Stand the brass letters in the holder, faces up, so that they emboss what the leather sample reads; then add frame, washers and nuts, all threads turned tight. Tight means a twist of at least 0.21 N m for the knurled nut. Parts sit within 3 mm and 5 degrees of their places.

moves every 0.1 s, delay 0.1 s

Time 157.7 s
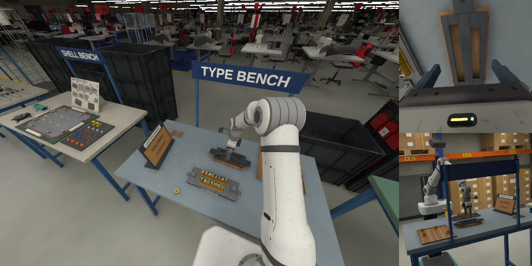C541 R550668394500600500543500590110e548548323 E523542

hold
hold
hold
hold
R500506500
R500514501
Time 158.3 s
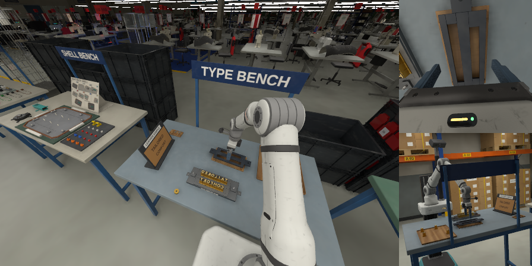C541 R551669394500600500544500590110e548549324 E523542

R500522501
R500525501
R500521501
R500515501
R500508500
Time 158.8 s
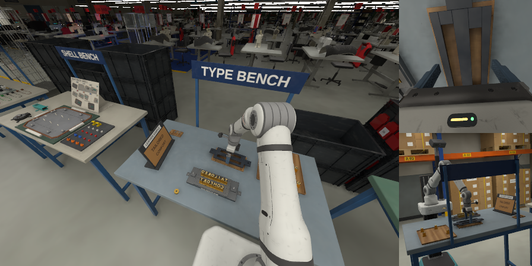C541 R551680394500600500544500590110e548554328 E523542

R500504499
hold
hold
R500499500500499500460
R500499500500499500460
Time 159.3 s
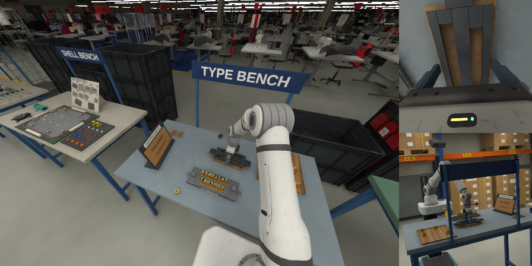C541 R551682394500600500544500590110e548556329 E523542

R500500500500500500460
R500500500500500500460
R500500500500500500490
R500500500500500500490
R500500500500500500490
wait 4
R500495500
R500487500
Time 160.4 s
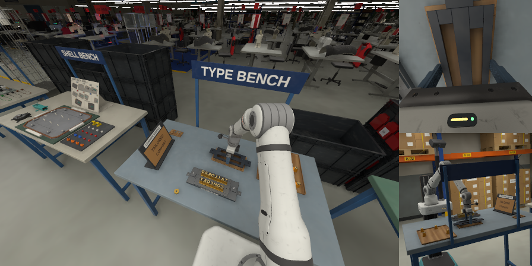C541 R551681394500600500543500590100e548556329 E523542

R500474500500501500500
R499465498500503500500
R495466493501513499500
R490475487500525499500
R487487483500533500500
